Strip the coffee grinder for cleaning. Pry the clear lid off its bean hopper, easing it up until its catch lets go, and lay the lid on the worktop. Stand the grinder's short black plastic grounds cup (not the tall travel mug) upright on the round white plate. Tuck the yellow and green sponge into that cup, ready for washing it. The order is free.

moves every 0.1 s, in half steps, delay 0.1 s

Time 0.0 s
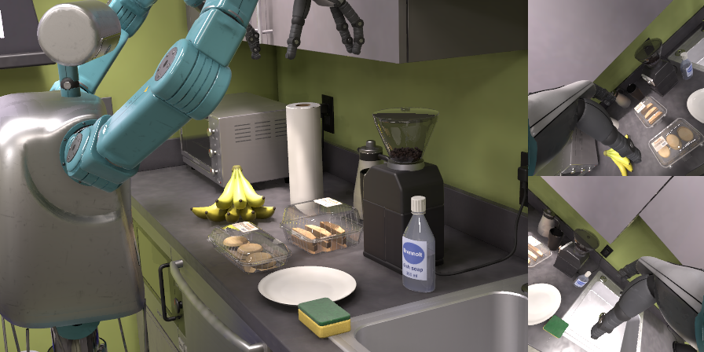C516 R523539575500600500592500540096t515488623i521606624m504606625e472543525 L479549668500600500408500460096t515512623i521394624m504394625e415525714

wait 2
Re514512506
Re522518509
Re524520511
Re522516511
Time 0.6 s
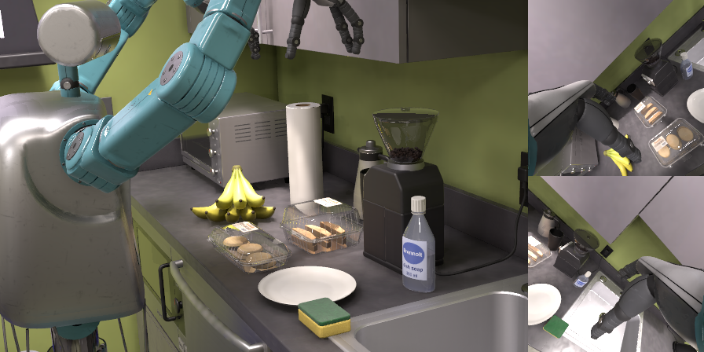C516 R523539575500600500592500540096t515488623i521606624m504606625e474545526 L479549668500600500408500460096t515512623i521394624m504394625e415525714

Re522516513
R500504504502498500500
R504518508508494500500
R508534516516486499500
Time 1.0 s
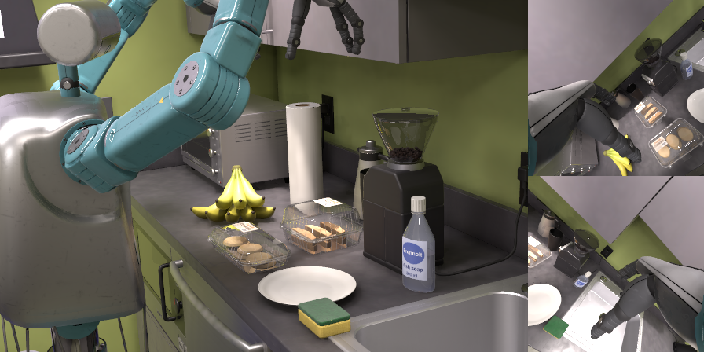C516 R523540576500600501591500541096t515488623i521606624m504606625e478548528 L479549668500600500408500460096t515512623i521394624m504394625e415525714

R513550524526480499500
R517562531538480501500
R519568533546482505500
R519566533552486508500
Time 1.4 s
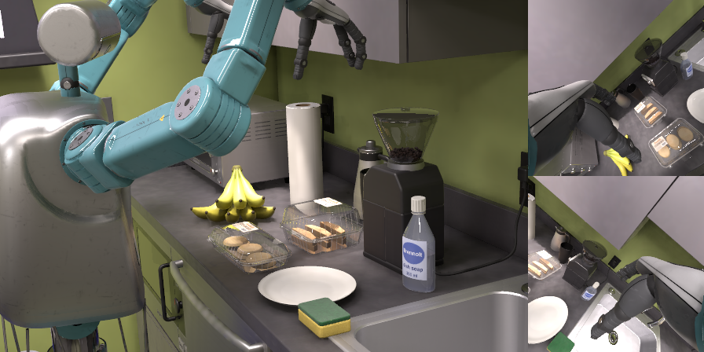C516 R525549581499598518586491550096t515488623i521606624m504606625e478558521 L479549668500600500408500460096t515512623i521394624m504394625e415525714

R519562531554490510500
R517558529556496512500
R517554529556500514500
R519552529555504516500
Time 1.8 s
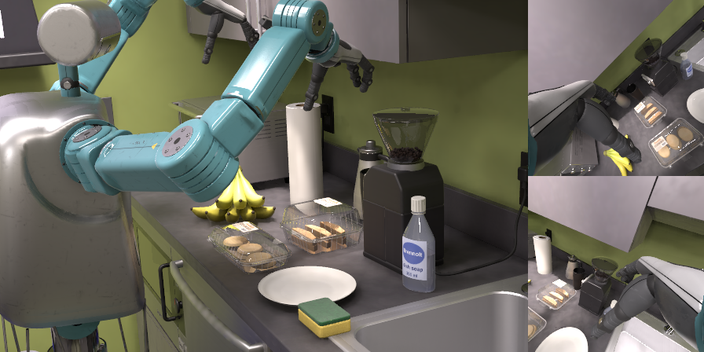C516 R529562589490584553583478551096t515488623i521606624m504606625e472572512 L479549668500600500408500460096t515512623i521394624m504394625e415525714

R519550529553506516500
R517548529553510518500
R517546529553514520500
R515540524543514517500
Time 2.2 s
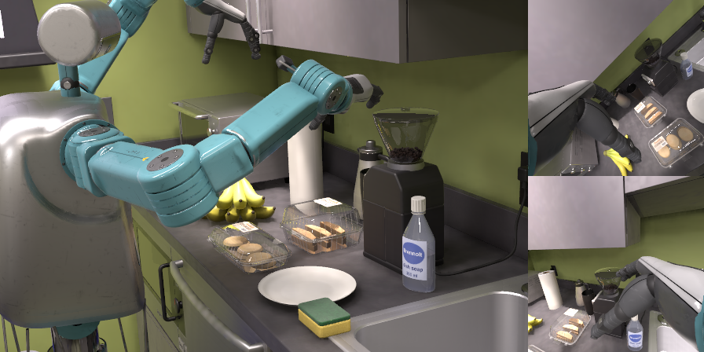C516 R532571597485556581588471537096t515488623i521606624m504606625e466578507 L479549668500600500408500460096t515512623i521394624m504394625e415525714

R510526516526510511500
R506514508514506508500
R504508506510504506500
R502508508508504504500
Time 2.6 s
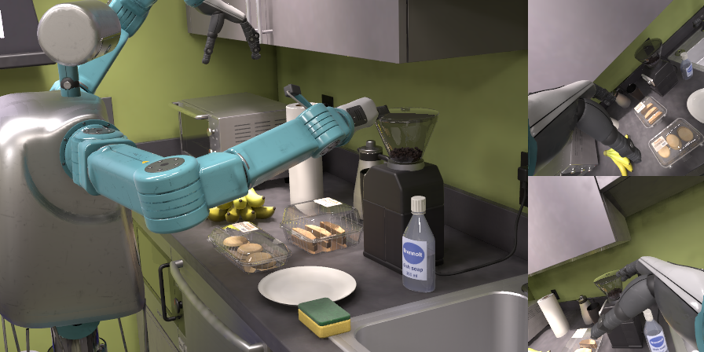C516 R535576601487536593593473524096t515488623i521606624m504606625e464580506 L479549668500600500408500460096t515512623i521394624m504394625e415525714

R502510508508504504500
R504510508508504506500
R504508508508504506500
R502508508508504504500
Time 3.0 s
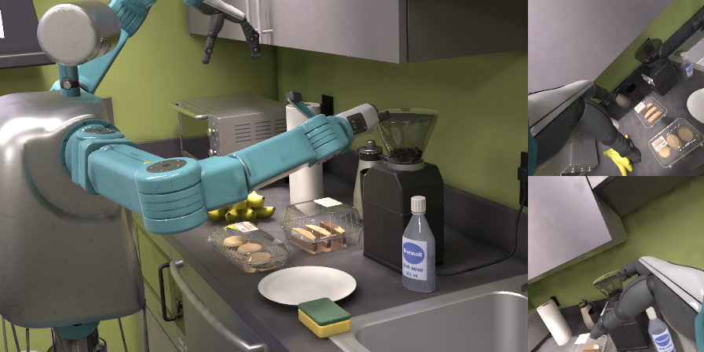C516 R536578602488529595595475519096t515488623i521606624m504606625e464581506 L479549668500600500408500460096t515512623i521394624m504394625e415525714

R502510508508504504500e502508502
R504512510512506506500e504520502 Le500502498
R509520518518512511500e506532506 Le500498498
R513532526527518519500
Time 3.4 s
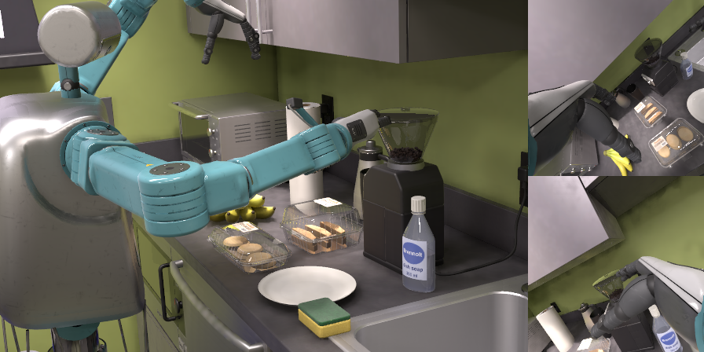C516 R536579604490523597596476515096t515488623i521606624m504606625e465582506 L479549668500600500408500460096t515512623i521394624m504394625e415525714

R519544535535528525500
R523548541535536529500
R523542547527538529500e537518529
R522538553519542527500e553506544
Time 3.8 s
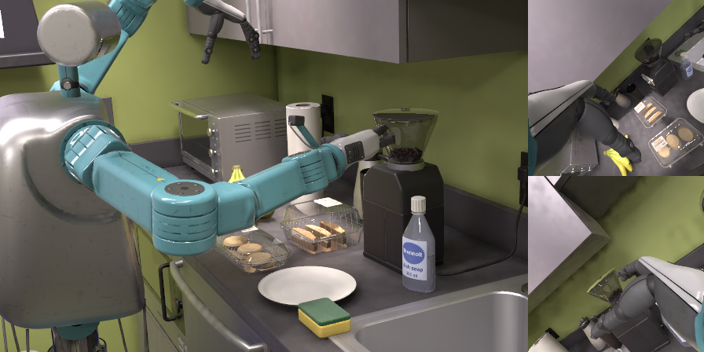C516 R540586611506502600599491495096t515488623i521606624m504606625e468590509 L479549668500600500408500460096t515512623i521394624m504394625e415525714

R522538557511544526500e566498560
R524536555499546522500e572484570
R526526553491546518500e577472586
R524522551486548514500e577462604
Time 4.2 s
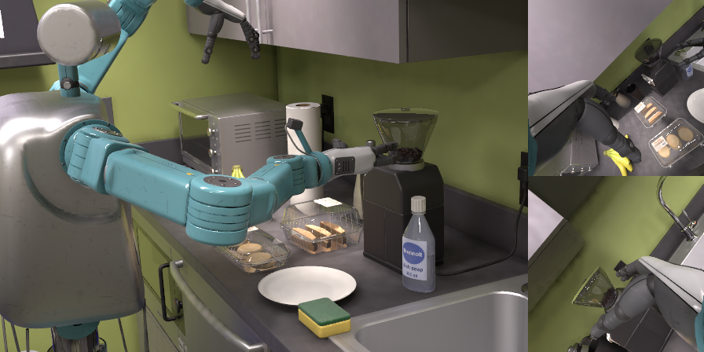C516 R546593622536498593593510464096t515488623i521606624m504606625e481590521 L479549668500600500408500460096t515512623i521394624m504394625e414525714

R524520551482550511500e572464618
R524514549478552507500e562466632
R521512547478552505500e548472639
R517508539480548503500e532478631
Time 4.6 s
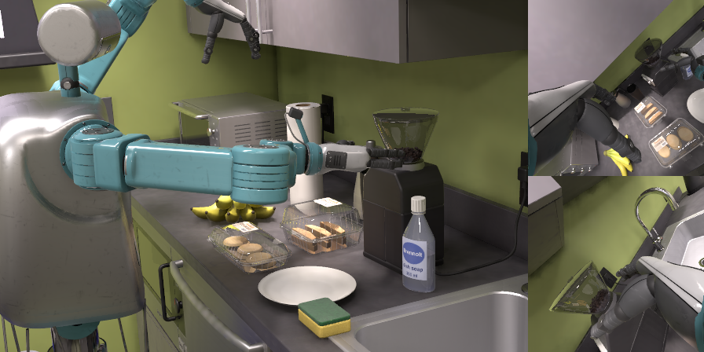C516 R552598632566512575574511433096t515488623i521606624m504606625e496583544 L479549668500600500408500460096t515512623i521394624m504394625e414525714

R513506534482542501500e518478616
R509504524488532500500e509484588
R506502516492522500500e502486558
hold
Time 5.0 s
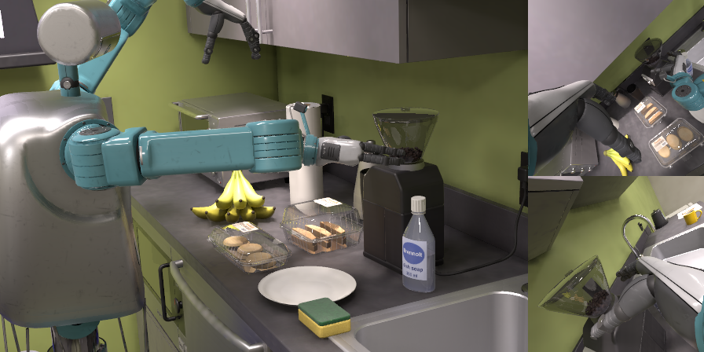C516 R556600638584520550551501414096t515488623i521606624m504606625e500578568 L479549668500600500408500460096t515512623i521394624m504394625e415525714

hold
hold
hold
R502500502
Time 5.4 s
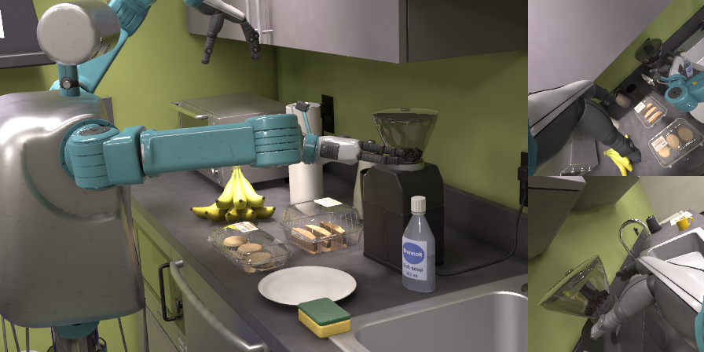C516 R556600639586521546547500412096t515488623i521606624m504606625e500577571 L479549668500600500408500460096t515512623i521394624m504394625e414524714

R512502508t500506501i500494501m500494500e500494510
R524506513t500511501i500489501m500489500e499484522
R539510521t500510502i500493502m500495500e497478534
R547512525t500502500i500499500e495476544
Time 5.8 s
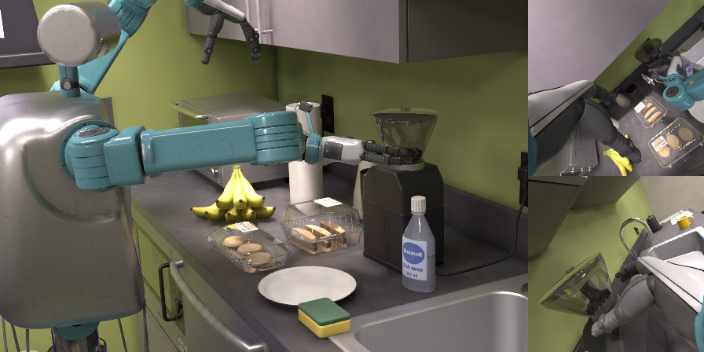C516 R559601640587521546547500412092t515493624i521600625m504601625e500576573 L479549668500600500408500460096t515512623i521394624m504394625e415525714

R551512526500500500500t500501500i500498500m500497500e493482544
R551510526t500511501i500493500m500495500
R543510523t500501500i500500499m500498500
R531510517500500500500t500504500i500498500m500499500
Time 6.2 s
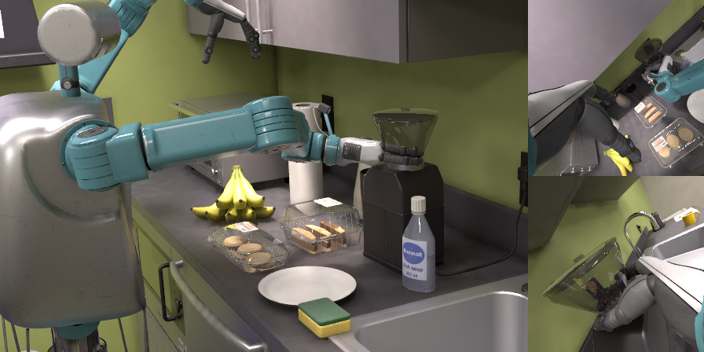C516 R570603646587520545546500411082t515499625i521596626m504596625e499573582 L479549668500600500408500460096t515512623i521394624m504394625e414524714

R518504511t500496499i500501500
Ri500499500m500499500
Ri500498500
Rt500498500
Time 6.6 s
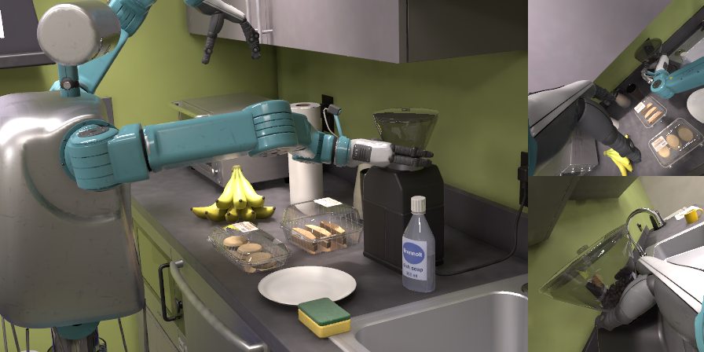C516 R574604647587520545546500411081t515500625i521597625m504596625e499575586 L479549668500600500408500460096t515512623i521394624m504394625e415525714

Ri501498501
R500500504t500506500m500495500
Rt500512500m500489500
Ri500499500m500488500
Rt500502500m500488500
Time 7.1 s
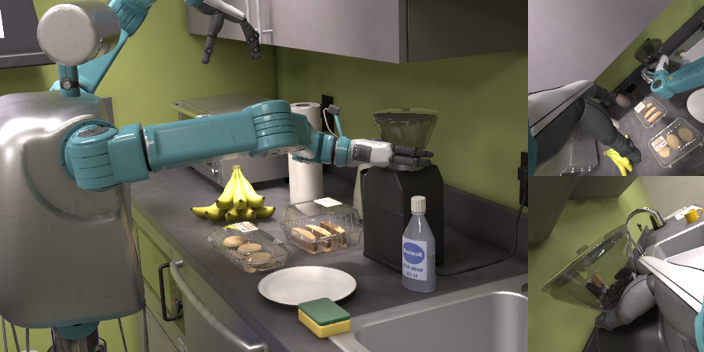C516 R574604647587520545546500411075t515503625i521597625m504591625e499575585 L479549668500600500408500460096t515512623i521394624m504394625e414525714

Rt500496500i500499500m500492500
Rt500509500i500493501m500498499
Rt501522499i500486502m500496499
Rt502531496i500482501m500494498
